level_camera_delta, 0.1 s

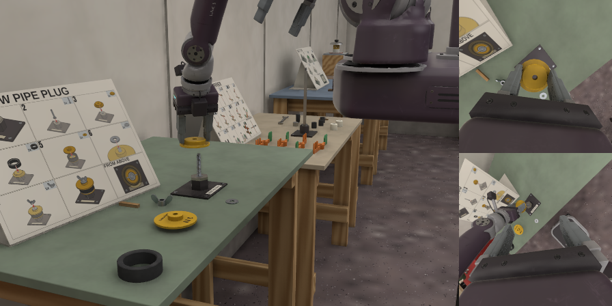R 112 -2 1188, -41 90 14, 82 30 49, 94. L -88 255 1160, -9 94 34, 95 -2 30, 52. Base. Camera 395, 0 25 97, 100 1 0

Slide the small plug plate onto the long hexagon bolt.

R500500500 L506513515501501501490 B500500500
